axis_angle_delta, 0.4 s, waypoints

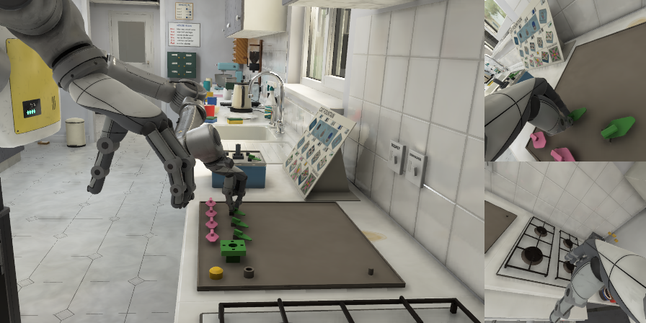R 547 -526 302, 0 0 -100, 98 -18 0, 104, tips 9 -10 133, 25 112 135, 6 113 135, -11 113 131. L 614 124 38, 0 0 -100, -58 -81 0, 0, tips 17 -42 134, 18 -61 135, 7 -48 73, -11 -44 65. Base. Camera 712 -1043 479, -6 97 -25, 100 7 3

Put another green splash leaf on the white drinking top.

right position: 0.0 0.0 0.0; rotation: -0.68 -0.73 -0.08 0.1; thumb: 0.0 0.0 0.0; index: 0.0 0.0 0.0; middle: 0.0 0.0 0.0; ring: 0.0 0.0 0.0
left position: -0.1 0.3 2.8; rotation: 0.43 0.11 -0.90 1.2; gripper: 0.0; thumb: 0.1 -1.2 -0.4; index: 0.2 1.5 -0.6; middle: 0.0 0.0 -0.5; ring: 0.0 -0.2 -0.4
base: 0.0 0.0 0.0
